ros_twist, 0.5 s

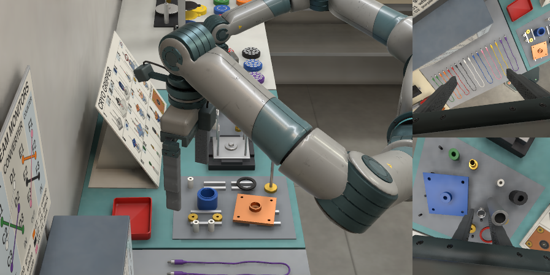R 686 -279 816, 0 0 -100, 79 62 0, 37. L 452 560 1212, 0 0 -100, 0 -100 0, 128. Base. Camera 105 1450 1979, 27 -77 -58, -94 -34 1

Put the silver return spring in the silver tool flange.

right_twist: {linear: {x: 0.001, y: 0.000, z: -0.016}, angular: {x: 0.00, y: 0.00, z: 0.00}}
right_gripper: {position: 0.037}
left_twist: {linear: {x: 0.000, y: 0.000, z: 0.000}, angular: {x: 0.00, y: 0.00, z: 0.00}}
left_gripper: {position: 0.128}
cmd_vel: {linear: {x: 0.000, y: 0.000}, angular: {z: 0.000}}
